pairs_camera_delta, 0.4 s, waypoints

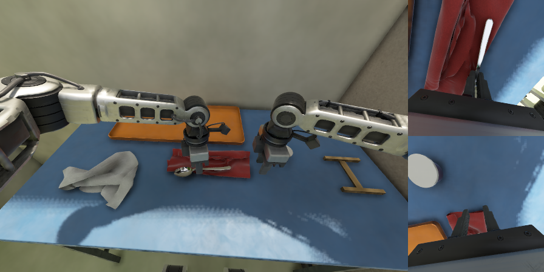R 180 91 478, 0 71 71, -6 71 -70, 32. L -16 105 497, 2 79 62, 15 61 -78, 6. Base. Camera 465, 0 -70 -71

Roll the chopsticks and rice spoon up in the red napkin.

L: position x=-29 y=-60 z=+19 rotation rx=+2.2 ry=+2.3 rz=+2.6 grip=+1 | base forward=+0 left=+0 turn_left=+0.0
